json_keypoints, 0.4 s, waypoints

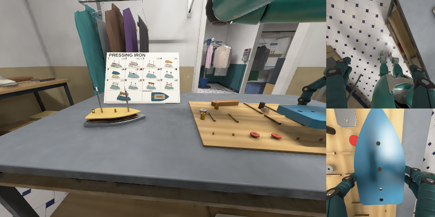R -15 -552 89, 0 0 -100, -56 83 0, 100, tips 0 -60 146, 12 57 147, -12 57 147. L 338 155 308, 0 0 -100, 0 -100 0, 126, tips 0 75 145, 12 -74 147, -12 -74 147. Base. Head -52 23. Camera 165 -73 212, 57 -72 -39, -78 -62 0
{"right": {"points": [-14.8, -552.1, 208.6, 19.1, -601.8, 88.8, -48.3, -503.0, 88.4], "thumb": [0.0, -59.8, 145.7], "index": [11.5, 56.8, 147.1], "middle": [-11.5, 56.9, 146.8]}, "left": {"points": [338.2, 155.1, 427.6, 338.0, 81.7, 307.8, 338.0, 227.8, 307.4], "thumb": [0.0, 75.1, 145.4], "index": [11.5, -74.0, 146.6], "middle": [-11.5, -74.0, 146.6]}, "base": [0.0, 0.0, 0.000], "head": [-0.901, 0.401]}

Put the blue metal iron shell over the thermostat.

{"right": {"points": [113.3, -484.3, 232.7, 144.9, -526.6, 113.0, 82.9, -442.4, 112.5], "thumb": [0.0, -30.7, 145.1], "index": [11.5, 34.9, 147.3], "middle": [-11.5, 33.0, 146.9]}, "left": {"points": [338.3, 155.5, 427.5, 338.0, 82.0, 307.8, 338.0, 228.1, 307.2]}, "base": [-0.1, 0.1, 0.000], "head": [-0.899, 0.400]}
